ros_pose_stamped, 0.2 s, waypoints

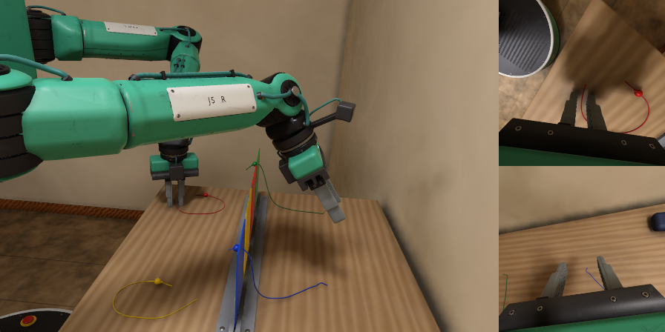R 830 -45 166, 56 3 -83, 7 -100 1, 50. L 461 178 14, -1 0 -100, 88 48 -1, 16. Camera 769 -623 465, -14 91 -38, 99 17 4
right_pose: {position: {x: 0.8299, y: -0.0450, z: 0.1664}, orientation: {x: -0.956, y: -0.035, z: -0.291, w: 0.007}}
right_gripper: {position: 0.0503}
left_pose: {position: {x: 0.4614, y: 0.1781, z: 0.0136}, orientation: {x: -0.509, y: -0.861, z: 0.003, w: 0.002}}
left_gripper: {position: 0.0161}

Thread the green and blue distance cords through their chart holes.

right_pose: {position: {x: 0.8299, y: -0.0451, z: 0.1663}, orientation: {x: -0.956, y: -0.035, z: -0.292, w: 0.008}}
left_pose: {position: {x: 0.4617, y: 0.1786, z: 0.0379}, orientation: {x: -0.509, y: -0.861, z: 0.000, w: 0.002}}
left_gripper: {position: 0.0275}
